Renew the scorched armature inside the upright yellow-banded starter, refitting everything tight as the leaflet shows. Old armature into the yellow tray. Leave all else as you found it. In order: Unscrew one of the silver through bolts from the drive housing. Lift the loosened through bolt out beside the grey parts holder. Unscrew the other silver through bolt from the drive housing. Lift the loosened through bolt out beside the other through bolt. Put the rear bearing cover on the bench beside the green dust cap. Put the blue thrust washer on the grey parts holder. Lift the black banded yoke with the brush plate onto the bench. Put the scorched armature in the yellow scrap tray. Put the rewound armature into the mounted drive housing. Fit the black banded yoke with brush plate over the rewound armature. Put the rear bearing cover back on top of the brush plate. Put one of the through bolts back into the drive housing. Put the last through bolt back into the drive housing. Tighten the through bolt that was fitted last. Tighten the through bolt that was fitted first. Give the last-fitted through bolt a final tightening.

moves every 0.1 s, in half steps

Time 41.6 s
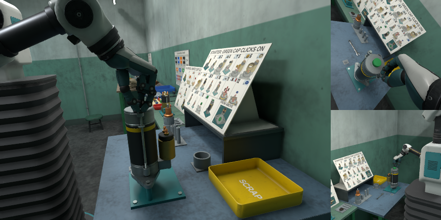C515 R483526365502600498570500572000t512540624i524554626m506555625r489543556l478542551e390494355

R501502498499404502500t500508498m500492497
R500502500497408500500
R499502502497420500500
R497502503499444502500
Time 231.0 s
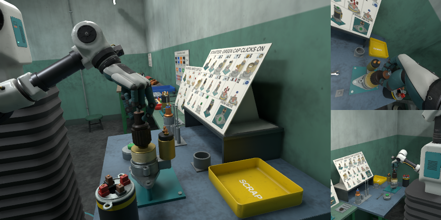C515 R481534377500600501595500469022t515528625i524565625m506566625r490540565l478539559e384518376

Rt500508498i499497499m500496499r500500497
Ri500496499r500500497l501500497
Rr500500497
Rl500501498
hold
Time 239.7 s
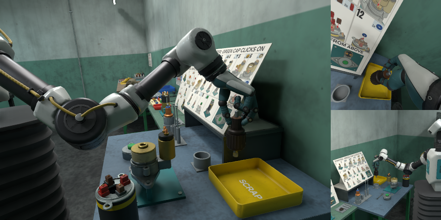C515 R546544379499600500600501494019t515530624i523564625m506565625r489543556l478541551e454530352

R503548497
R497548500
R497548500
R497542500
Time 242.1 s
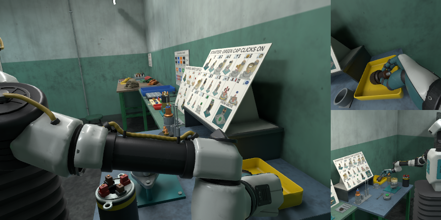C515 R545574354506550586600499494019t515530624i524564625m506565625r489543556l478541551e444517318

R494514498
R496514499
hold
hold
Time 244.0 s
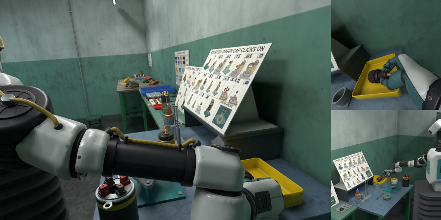C515 R544576353506549587600500494019t516530624i524564625m506565626r489543556l478541551e445519320

Rt500498500i500502500m500502500
Rt500497500i499504500m500504500
Rt501491499i500509500m500509499r500499502l500500502
Rt500487499i500512500m500511499
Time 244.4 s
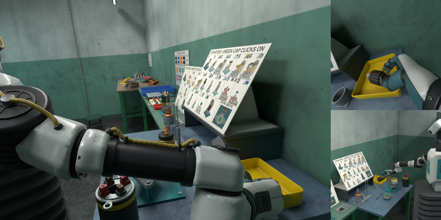C515 R544576353506549587600500494029t516525624i524568625m506570626r489542557l478541552e445519320

Rt500490500m500507500r500498507l501498505
Rt499496500r500499505l501499503
hold
Rr500500502l500500502
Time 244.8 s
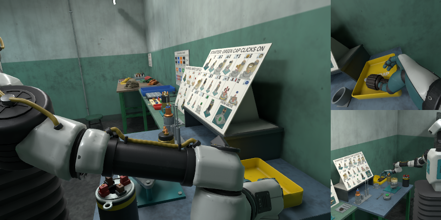C515 R544576353506549587600500494046t515516624i524577625m506577626r490541563l478540556e445519320

R495490496r500500502
R494478482497500500500r500500502
R492464472496496499500r500500502l501500501
R489452472491490498500l501500501
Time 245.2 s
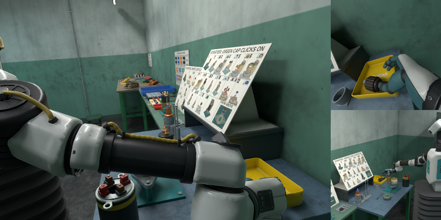C515 R544573350505551586600500495046t515516624i524577625m506577626r490541565l478540558e445516317

R486450483484484497500
R480454499479476497500l500499501
R480460511476472498500
R480462517473472498500
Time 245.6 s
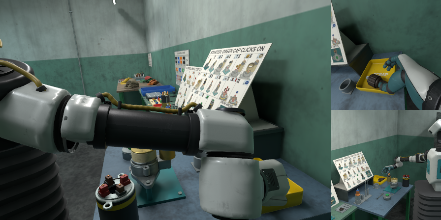C515 R541565348495560580600498508046t515516624i524577625m506577626r490540566l479539559e445507312

R480462517471472496500
R479462519473472495500
R479462521474472496500
R478464523473472495500
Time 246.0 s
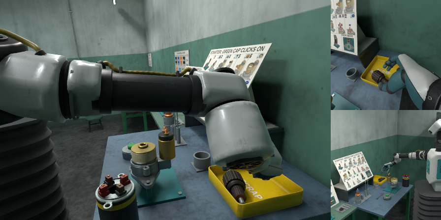C515 R537558351480577561595500531046t515516624i524577625m506577626r490540566l478539559e446499310

R478464526474472493500
R475464532474472493500
R473464537472474492500
R473464543472474489500
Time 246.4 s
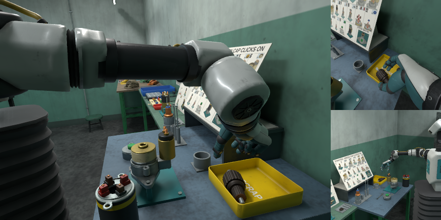C515 R532552356474588540587503549046t515516624i524577625m506577626r490540566l478539559e447491309

R472466550474474488500
R470468562476474485500
R468470570477474483500
R467470572476474482500
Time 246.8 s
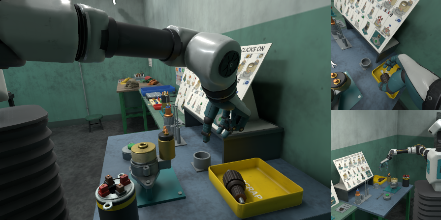C515 R527546368478596518577505564046t515516624i524577625m506577626r490540566l478539559e448486308

R466470576476476482500
R465468583477478480500
R464468593479482482500
R463470601483492483500
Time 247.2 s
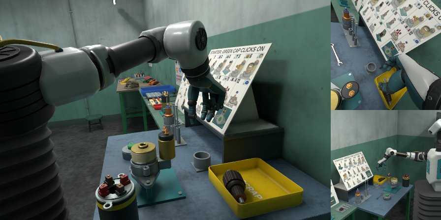C515 R521540384490600499566507574046t515516624i524577625m506577626r490540566l478539559e449508317

R460474608491502487500
R460478605498514490500
R460482605502520494500
R460484605504520495500
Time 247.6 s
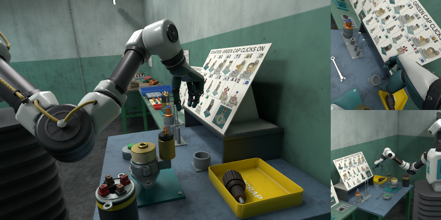C515 R513536406498600497572503569046t515516624i524577625m506577626r490540566l478539559e449534348

R461488606504514495500
R465492607503504497500
R468496610501492498500
R471498610498480499500
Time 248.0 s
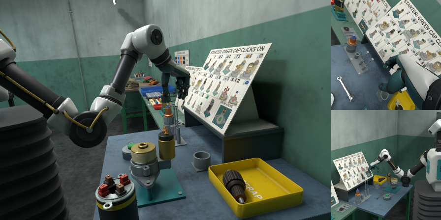C515 R507534426500600500576500565046t515516624i524577625m506577626r490540566l478539559e442542384

R474500610498474499500
R477502609500474500500
R477502609500474500500
R477500609500474500500
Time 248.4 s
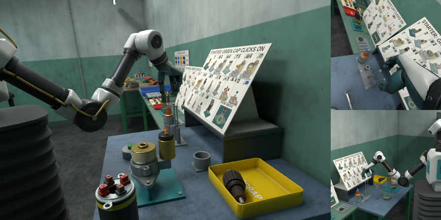C515 R501535452500600500561500579046t515516624i524577625m506577626r490540566l478539559e435538406

R479504606501476498500
R484512598501480498500
R491522584501486498500
R498528572501492498500
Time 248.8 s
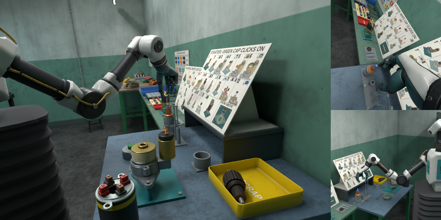C515 R498538473500600500549500587046t515516624i524577625m506577626r490540566l478539559e431531418

R504532559
R506532548
R505524534
hold
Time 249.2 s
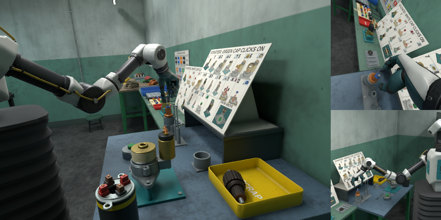C515 R500544484500600500547500588046t515516624i524577625m506577626r490540566l478539559e430527422

R497500503
hold
hold
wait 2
R497496500
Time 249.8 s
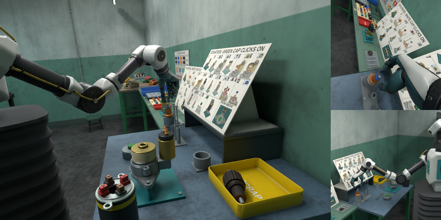C515 R500545485500600500548500588046t515516624i524577625m506577626r490540566l478539559e430528422

hold
hold
R496514499t500503500i499499500m500498499
R493530499499500502500t501509499i499496500m500495499r500500499l501500499
R491540498t500504500i500498500m500498500r501500500l501500500
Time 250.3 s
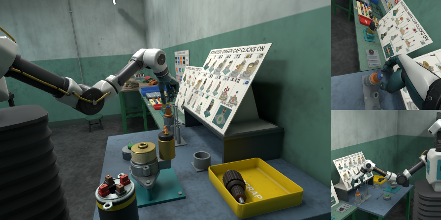C515 R499549484499600500548501588038t515522624i523575625m506574625r490540565l479539559e429529422

R496536499t501509498i500494499m500495499r500500498l500501498
R496532499t500496500i500501500m501502500r500500501l500500501
R496528499t500495501
R497526500m500503501r500500501
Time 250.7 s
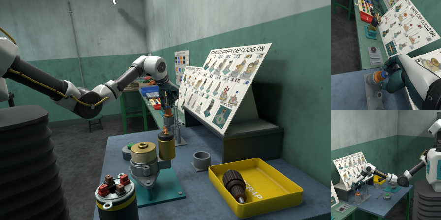C515 R499557484499600500548501588040t515520624i524575625m507575625r490540566l479539560e428532420

R497524500
R497514500
hold
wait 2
Rt500506500i500495500m500495500
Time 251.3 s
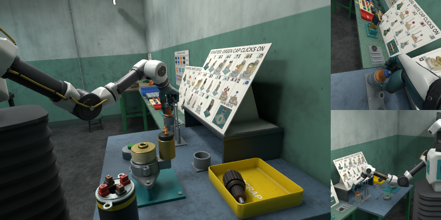C515 R499560484499600500548501588042t515518624i524576625m506576625r490540566l479539560e427533419

hold
Rt500506500i500495500m500495500
Rt500505500i500495500m500495500
Rt500504500i500495500m500495500
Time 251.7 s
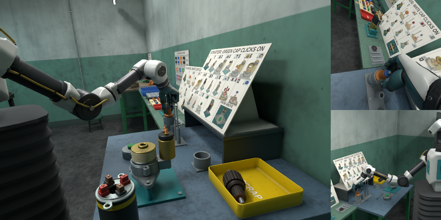C515 R499560484499600500548501588029t515525625i524569625m506569625r490540566l479539560e427533419

Rt500504500i500495500m500498500
Rt500504500i500501500m500500499
Rt499505500i500501500
Rt499500500i500499500m500499500
Rt500503498i500495499m500496499r500500499l500500499
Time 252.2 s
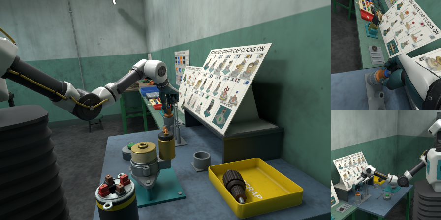C515 R499560484500600500548500588023t515530624i524568626m506569626r490540566l479539559e427533419

Rt501504498m500495499r500500497l501500497
Rt500505499
Rr500500497l501500497
Rm500497499r500500497
Rl500501498
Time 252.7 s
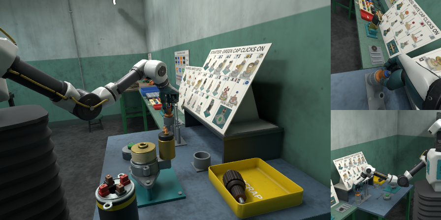C515 R499560484500600500548500588022t515530624i524567625m506568625r490540562l479539556e427533419

Rr500501498
hold
Rt500502500i500498500m500498500
Rt500499500i500499500m500499500r500499501l500499501
Rt500498500i500502500m500502500
Rt500496500i500504500m500504500
Rt500496500i500505500m500505500
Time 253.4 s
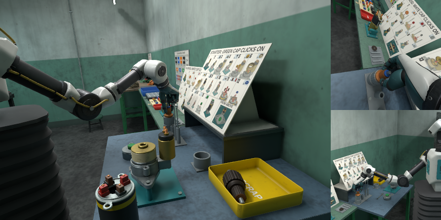C515 R499560484499600500548501588028t515527625i524570626m506571626r490540561l479539555e427533419

Rt500495500i500502500m500502500r500500501
Rt500496500m500499500r500500502l501500502
Rl500500503
Ri499500500r500500502
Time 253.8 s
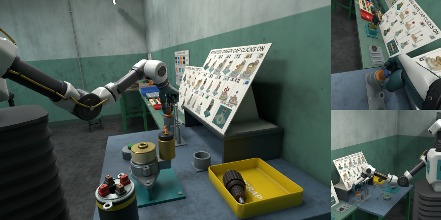C515 R499560484499600500548501588033t515523625i524571626m506571626r490540564l478539558e427533419

Rr500500502
Rl500500501
R500496500r500500502
R501496498
Rl501500501
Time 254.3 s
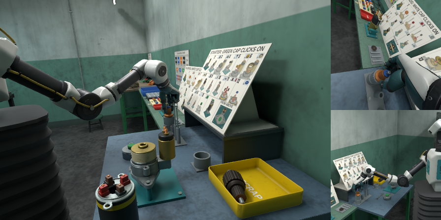C515 R500560484500600500548501588034t515523625i523571626m506571626r490540566l478539559e427533419

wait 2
Rt500506500i500494500m500494500
hold
Rt500505500i500494500m500494500
Rt500505500i500500499m500499500
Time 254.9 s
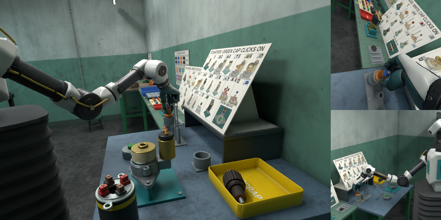C515 R500560484500600500548500588024t515528625i524568626m506567626r490540566l479539560e427533419

Rt500504500m500500499
Rt500501500i500496500m500497499
Rt501504498i499493499m500494498r500501498l500501499
Rr500500497l500500497
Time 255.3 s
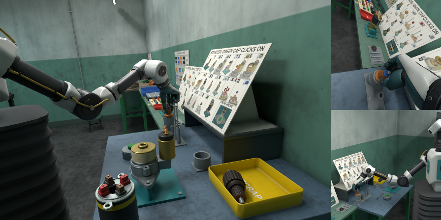C515 R500560484500600500548500588022t515529624i524567626m506565626r490540565l479539559e427533419

hold
Rt500506499m500497499r500500497l500500497
Ri500496499r500500497
Rl500501498
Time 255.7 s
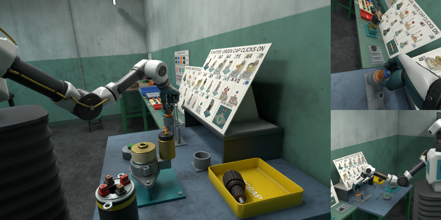C515 R500560484500600500548500588021t515529624i524566625m506565626r491540561l479540555e427533419

Rr500501498l500501498
R497496500t501513496i499492498m500493497
Rt503523492i498487496m500488495
Rt504531487i497483494m499484493r499501498l500501499
Rl500501498
Ri497483494r500501497
Rr500501498l500501498
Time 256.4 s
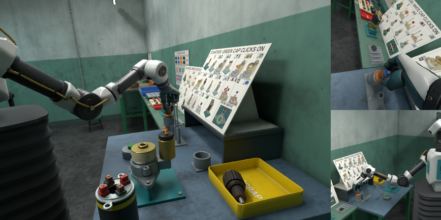C515 R500560484500600500548501588018t515531624i524566625m505564625r490542557l478541552e427533419

Rr500501498
R497490500
R497484500
R497472500
R497458500
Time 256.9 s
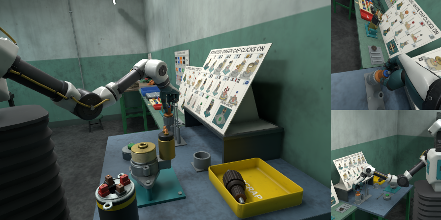C515 R500559484499600499548501588018t515531624i524566625m505563625r490543556l478542551e428532419

R497448500
R497436500
R497426500
R497418500
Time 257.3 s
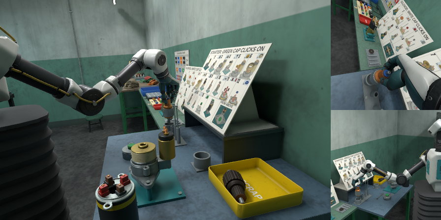C515 R500547484500600500548500588018t515531624i524566625m505563625r490543556l478542551e429529421

R496424502
R497430500
R497452500
R497476500
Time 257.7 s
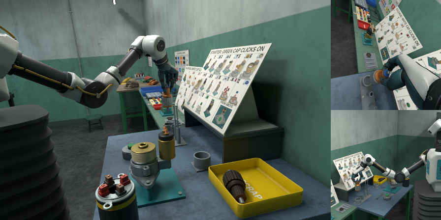C515 R500535484500600500548500588018t515531624i524566625m505563625r490543556l478542551e432524424

R497490500
hold
Rt502530487i497482494m501486494
hold
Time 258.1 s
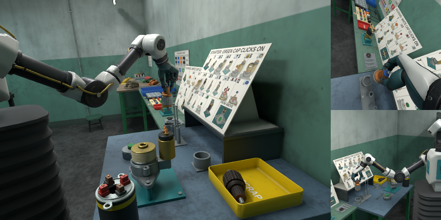C515 R500535484499600500548501588018t515531624i524566625m505563625r490543556l478542551e432523424

hold
hold
R496486499
R496474499e503480500
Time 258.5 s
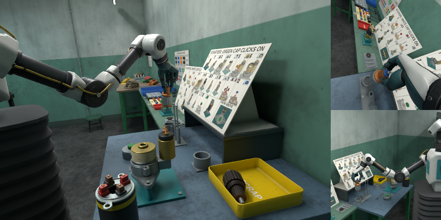C515 R500535484499600500548501588019t515531624i524566625m506564625r490543556l478542551e432523424

R497456500501500498500e501460498
R497440500e503444497
R496436499e504440498
R496446499e503446497
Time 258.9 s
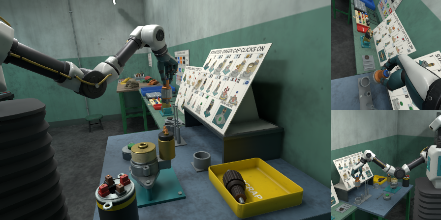C515 R500525484500600500548500588019t515531624i524566625m506564625r490543556l478542551e432514424

R497452500e503448497
R497452500e501448498
R497450500e501448498
R494452500e501450498
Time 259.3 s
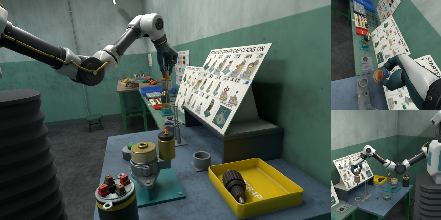C515 R500516484500600500548500588019t515531624i524566625m506564625r490543556l478542551e432503423

R494456500e501452498
R496466502e500460497
R497482500
hold
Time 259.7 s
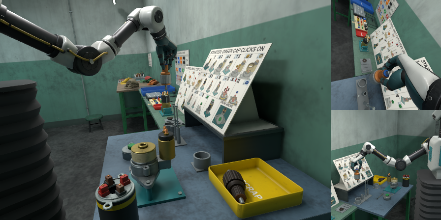C515 R500509484500600500548500588019t515531624i524566625m506564625r490543556l478542551e431496423

hold
hold
hold
hold
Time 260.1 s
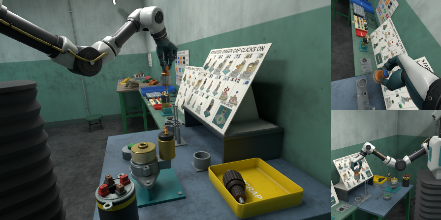C515 R500510484500600500548500588019t515531624i524566625m506564625r490543556l478542551e431497423

B501506493
Rt504530487 B503518481
B506531468
B509541457
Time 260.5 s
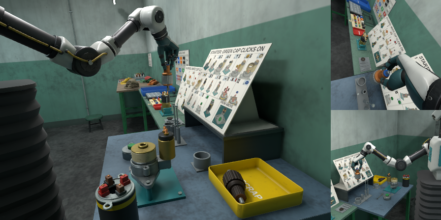C515 R501510482500600500551500586019t515531624i524566625m506564625r490543556l478542551e429496425

B511550447
B513558438
B514562434
B515564432
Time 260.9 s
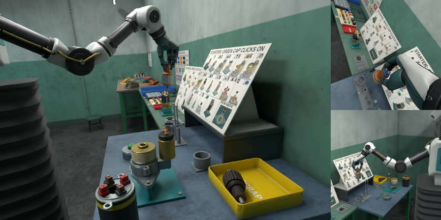C515 R502510480500600500564500577019t515531624i524566625m506564625r490543556l478542551e422496434

B515562433
B513558437
B511552443
B509543454
